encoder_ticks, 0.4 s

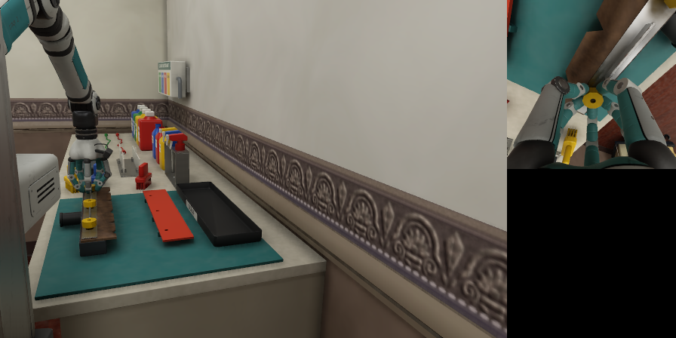R joints 3 55 76 0 49 -84, 706 -28 68, 0 0 -100, 15 99 0, 23, tips 0 -20 145, 22 -5 146, 11 17 146, -9 15 142, -16 -5 146. Torso joints 739. Camera -502 -308 411, 96 -17 -23, -17 -98 3
2077,2673,2912,2048,2603,1094,23,0,-20,145,22,-5,146,11,17,146,-9,15,142,-16,-5,146,739

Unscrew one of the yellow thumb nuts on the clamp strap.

2077,2669,2919,2046,2604,527,8,0,0,133,-12,-1,123,-3,-17,120,5,-2,127,10,14,122,739
